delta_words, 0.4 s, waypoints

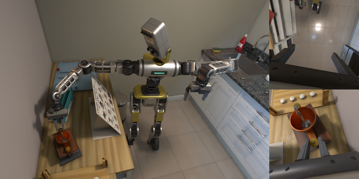R -389 920 639, 18 81 -56, -95 0 -31, 25. L 429 703 758, 0 100 0, 100 0 10, 110. Base. Camera 1047, 5 66 75, 100 -8 0

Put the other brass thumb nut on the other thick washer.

R up 3 ccw 1 open 11 L right 0 tipaway 0 B500500500
